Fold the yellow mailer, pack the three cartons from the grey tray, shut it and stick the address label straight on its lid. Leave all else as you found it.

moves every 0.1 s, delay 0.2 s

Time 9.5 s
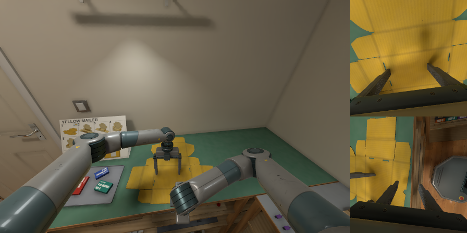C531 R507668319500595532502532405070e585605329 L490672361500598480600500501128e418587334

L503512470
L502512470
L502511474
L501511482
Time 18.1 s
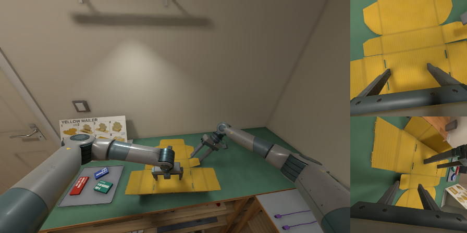C531 R534660382437577485424436493045e616601317 L490672353499597524600500503128e408587331

R479523494510487515500 L501512499
R480519489519485516493
R481511484529482520500
R482505480535478522504
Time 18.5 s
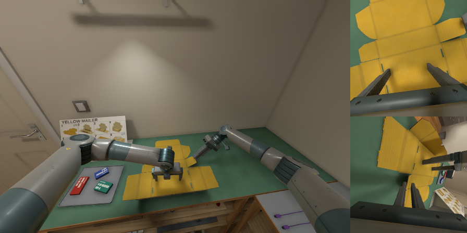C531 R533663383428568484436427476010e613606316 L490672353499597523600500502127e408587332

R481503475541474521500
R480503471544473518505
R479506467544473513500
R478510467543475508503
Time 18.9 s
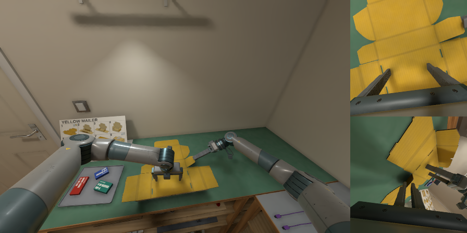C531 R531661380417555497462439430022e620615305 L490672352499597523600500502127e408587331

R475517469539480503500
R473521474534485500500
R478509489527491502500
R481506494519492502500
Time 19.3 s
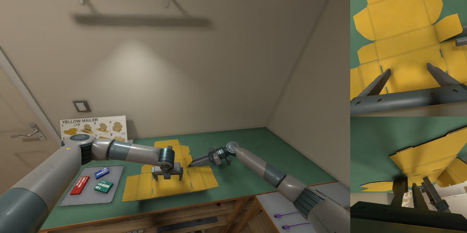C531 R525664371413550504484479403025e624624295 L491672353500597523600500502127e409587332

R481508496512488502500
R481510498508484501493
R486510501505486501500
R492510504502492500481
